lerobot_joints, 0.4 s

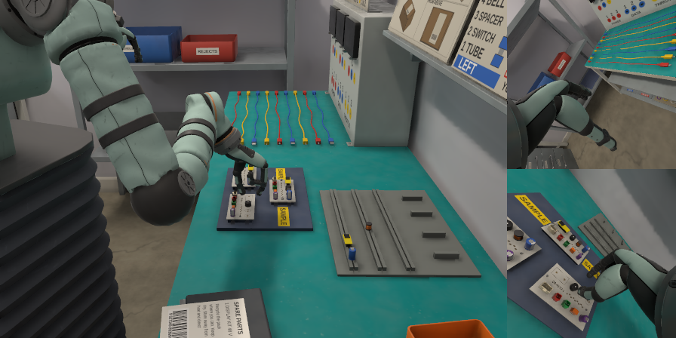R joints -9 31 -7 121 36 -122 123, 309 -392 58, -2 4 -100, 36 -93 -5, 12, tips 13 22 104, 13 56 106, 6 36 62. L joints 49 12 -21 96 53 -123 78, 554 83 256, 0 0 -100, -100 0 0, 81, tips 13 10 103, 18 -89 104, 3 -89 105. Torso joints 308. Base. Camera -488 -741 511, 83 36 -42, 39 -92 -2
{"right_j1.pos": -9.4, "right_j2.pos": 30.8, "right_j3.pos": -7.0, "right_j4.pos": 121.5, "right_j5.pos": 36.1, "right_j6.pos": -121.6, "right_j7.pos": 123.1, "right_grip.pos": 15, "right_thumb_x.pos": 12.9, "right_thumb_y.pos": 21.9, "right_thumb_z.pos": 104.5, "right_index_x.pos": 12.8, "right_index_y.pos": 56.4, "right_index_z.pos": 105.5, "right_middle_x.pos": 5.8, "right_middle_y.pos": 36.4, "right_middle_z.pos": 62.1, "left_j1.pos": 48.9, "left_j2.pos": 12.5, "left_j3.pos": -21.5, "left_j4.pos": 95.6, "left_j5.pos": 52.8, "left_j6.pos": -122.7, "left_j7.pos": 77.7, "left_grip.pos": 100, "left_thumb_x.pos": 12.7, "left_thumb_y.pos": 10.3, "left_thumb_z.pos": 103.3, "left_index_x.pos": 17.8, "left_index_y.pos": -89.0, "left_index_z.pos": 104.3, "left_middle_x.pos": 3.4, "left_middle_y.pos": -89.5, "left_middle_z.pos": 105.3, "t1.pos": 308.0, "forward.pos": 0.0, "left.pos": 0.0, "turn_left.pos": 0.0}

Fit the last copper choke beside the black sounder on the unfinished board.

{"right_j1.pos": -12.4, "right_j2.pos": 41.2, "right_j3.pos": 1.9, "right_j4.pos": 116.5, "right_j5.pos": 41.3, "right_j6.pos": -109.0, "right_j7.pos": 114.4, "right_grip.pos": 15, "right_thumb_x.pos": 13.0, "right_thumb_y.pos": 21.5, "right_thumb_z.pos": 104.5, "right_index_x.pos": 13.3, "right_index_y.pos": 56.4, "right_index_z.pos": 105.6, "right_middle_x.pos": 5.8, "right_middle_y.pos": 36.4, "right_middle_z.pos": 62.2, "left_j1.pos": 48.9, "left_j2.pos": 12.5, "left_j3.pos": -21.4, "left_j4.pos": 95.6, "left_j5.pos": 52.9, "left_j6.pos": -122.8, "left_j7.pos": 77.8, "left_grip.pos": 100, "left_thumb_x.pos": 12.7, "left_thumb_y.pos": 10.3, "left_thumb_z.pos": 103.3, "left_index_x.pos": 17.8, "left_index_y.pos": -89.0, "left_index_z.pos": 104.3, "left_middle_x.pos": 3.4, "left_middle_y.pos": -89.5, "left_middle_z.pos": 105.3, "t1.pos": 307.6, "forward.pos": 0.0, "left.pos": 0.0, "turn_left.pos": 0.0}
